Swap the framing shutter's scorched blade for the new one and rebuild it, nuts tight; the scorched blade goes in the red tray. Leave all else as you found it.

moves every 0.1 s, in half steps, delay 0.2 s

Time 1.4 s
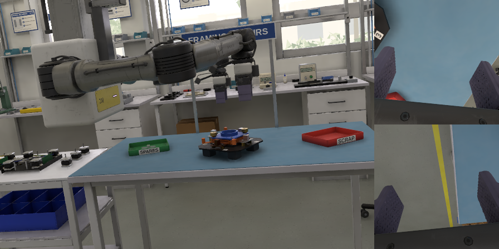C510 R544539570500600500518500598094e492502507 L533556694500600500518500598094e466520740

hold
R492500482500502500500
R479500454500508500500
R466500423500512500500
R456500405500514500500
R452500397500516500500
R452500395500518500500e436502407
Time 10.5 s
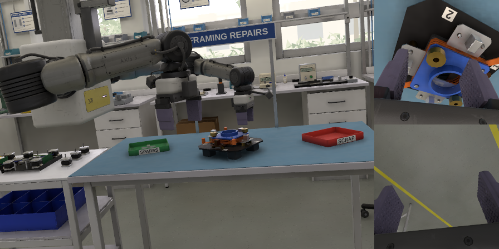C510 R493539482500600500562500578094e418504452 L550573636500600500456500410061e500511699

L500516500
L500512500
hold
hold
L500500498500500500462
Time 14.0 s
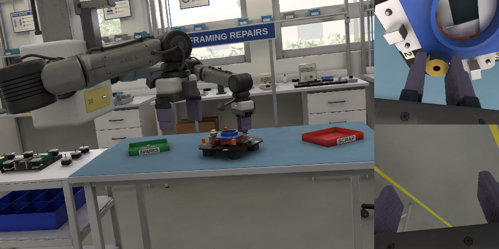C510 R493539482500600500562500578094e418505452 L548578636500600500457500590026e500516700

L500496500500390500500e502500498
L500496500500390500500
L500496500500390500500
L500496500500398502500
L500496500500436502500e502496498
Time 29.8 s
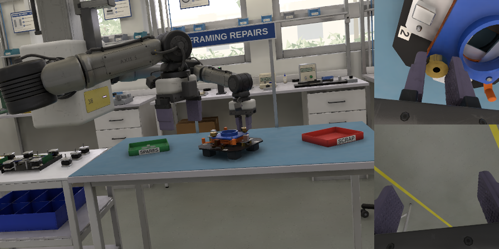C510 R493539482500600500562500578094e418505452 L548578636500600500407500536026e499517700

L500496500502410500500
L500496500500454502500
hold
hold
L500496500500500500510
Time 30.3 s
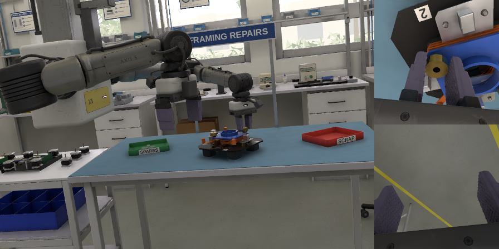C510 R493539482500600500562500578094e418505452 L548578636500600500406500465026e499518700

L500496500500500500508
hold
hold
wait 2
L498502500500508500500
L500502500500546500500
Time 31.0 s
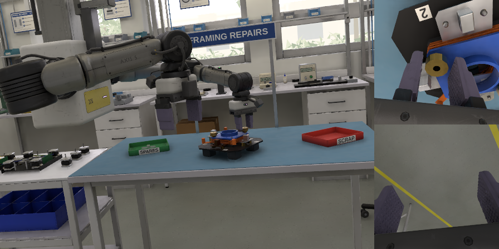C510 R493539482500600500562500578094e418505452 L548577636500600500406500465034e499517700

L500502500500588500500
L500500500500608500500e502492498
L500500500500612500500
L500500500500614500500
L500502500500614500500e502494498
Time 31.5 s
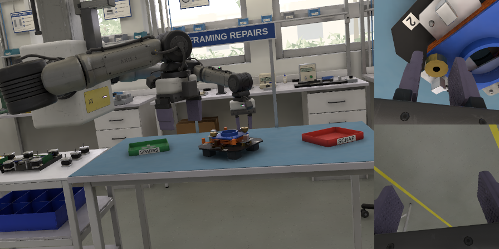C510 R493539482500600500562500578094e418505452 L548578636500600500401500516034e499517700

L500500500500614500500
L500500500500614500500
L500500500500614500500
L500502500500614500500e502494498
L500500500500614500500
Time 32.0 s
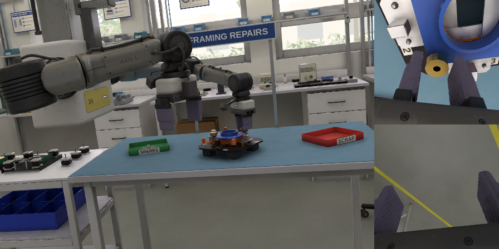C510 R493539482500600500562500578094e418505452 L548578636500600500463500593034e500516700

L500500500500614500500
L500500500500614500500
L500502500500614500500e500494500
L500500500500614500500
L500500500500614500500
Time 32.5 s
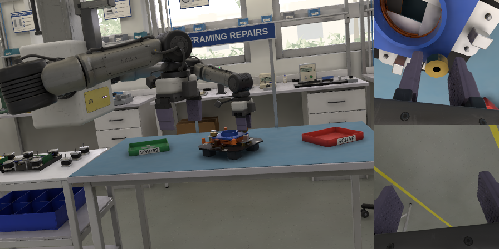C510 R493539482500600500562500578094e418505452 L548578636500600500561500580034e500516700

L500500500500614500500e502496498
L500500500500614500500
L500500500500614500500
L500500500500614500500e500496500
L500500500498612500500
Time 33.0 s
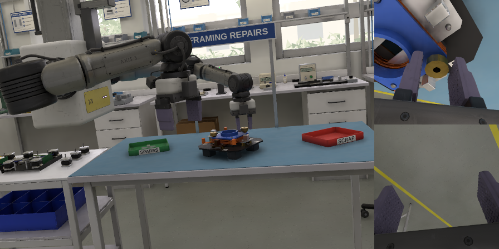C510 R493539482500600500562500578094e418505452 L548578636500600500599500489034e500514700

L500500500498614500500
L500502500500614500500e500496500
L500500500500614500500
L500500500500614500500
L500502500500614500500e500496500
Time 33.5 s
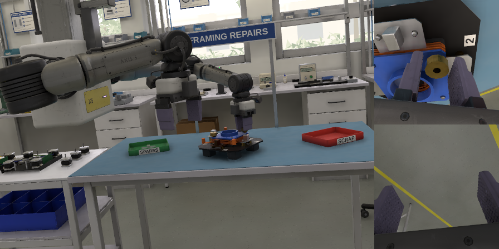C510 R493539482500600500562500578094e418505452 L548578636500600500542500409034e500514700

L500500500500612500500
L500500500500606500500
L500500500500568500500
L500500500498526500500
L500500500
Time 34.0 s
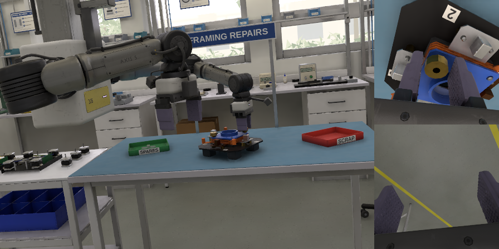C510 R493539482500600500562500578094e418505452 L548578636500600501445500416034e500513699

L500500500500500500500
L500500500
hold
L500502502500500500466
hold
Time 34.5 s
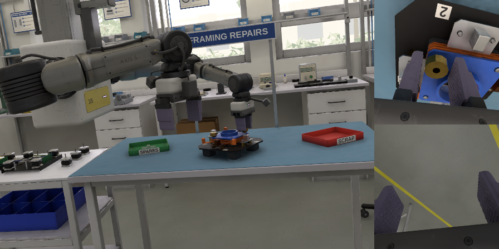C510 R493539482500600500562500578094e418505452 L548578636500600500436500423034e500513699

hold
hold
hold
hold
L500500500500492500500
L500500500500454500500e502494498
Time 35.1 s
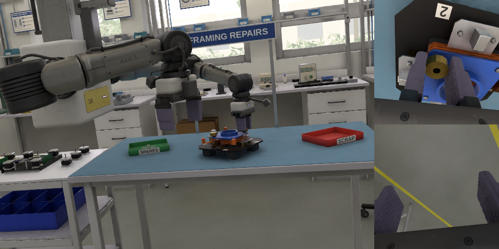C510 R493539482500600500562500578094e418505452 L548578636500600500436500423026e500513700

L500500500500412500500
L500498500500390500500
L500498500500388500500
L500498500500388500500e500500500
L500498500500386500500
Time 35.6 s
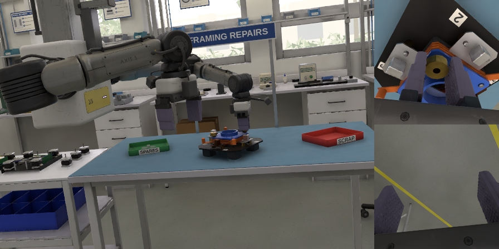C510 R493539482500600500562500578094e418505452 L548578636500600500483500401026e500513700

L500498500500386500500
L500498502500386502500e500502500
L500498502500386502500
L500498502502386500500
L500498502502386502500e500496500
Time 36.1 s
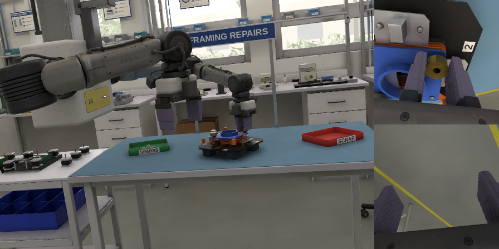C510 R493539482500600500562500578094e418505452 L548578636500600500575500434026e500514700

L500498502500386502500
L500498502500386500500
L500498502500386502500
L500498502500386502500e500500500
L500498502500388502500
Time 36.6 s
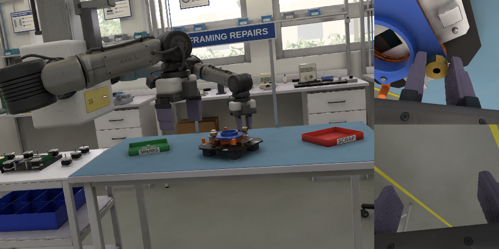C510 R493539482500600500562500578094e418505452 L548578636500600500595500531026e500515700

L500498502500386502500
L500496502500386502500
L498496502500386500500e502498498
L498496500500386500500
L498496500500386502500
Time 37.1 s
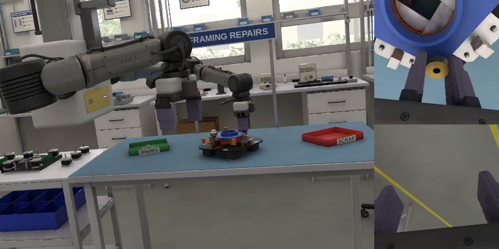C510 R493539482500600500562500578094e418505452 L548578636500600500523500597026e500516700

L500496500500386502500
L500496500500386500500e500500500
L500496500500386500500
L500496500500386500500
L500496500500386500500e500502500
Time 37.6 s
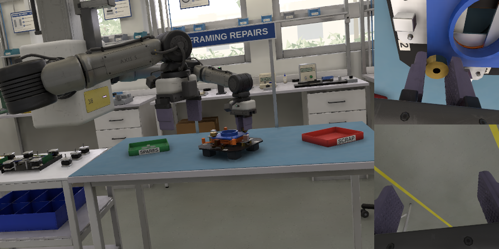C510 R493539482500600500562500578094e418505452 L548578636500600500428500570026e500517700

L500496500500386500500
L500496500500392500500
L500496500500430500500e498498504
hold
hold
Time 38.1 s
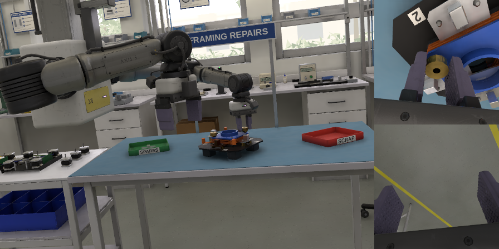C510 R493539482500600500562500578094e418505452 L548578636500600500403500476026e499518700

hold
L500496500500500500510
L500496500500500500508
hold
hold
hold
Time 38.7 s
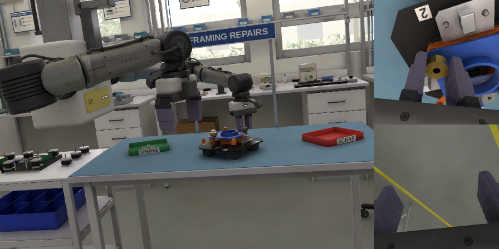C510 R493539482500600500562500578094e418505452 L548578636500600500406500465028e499518700

hold
L500502500500508500500
L500502500500544500500
L500500500500582500500
L500500500500604500500e502494498
